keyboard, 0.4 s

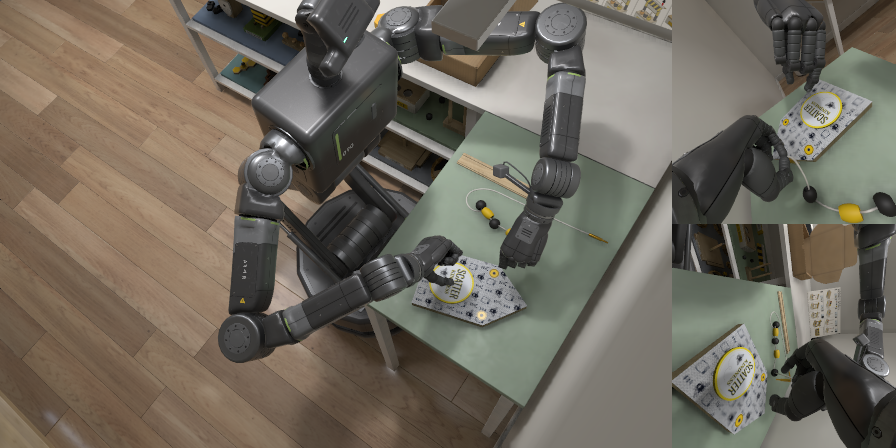R 58 1162 450, 59 79 -16, 27 0 96, 22, tips 15 21 124, 15 73 125, 6 43 74, -10 40 66, -21 39 60. L 190 1191 482, 1 100 0, 56 -1 83, 0, tips 18 -39 107, 19 -51 108, 6 -45 63, -10 -41 56, -22 -41 51. Base. Camera 1283, -14 89 44, 99 16 0

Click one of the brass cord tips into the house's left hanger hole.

L> a27 f5 s6 q1
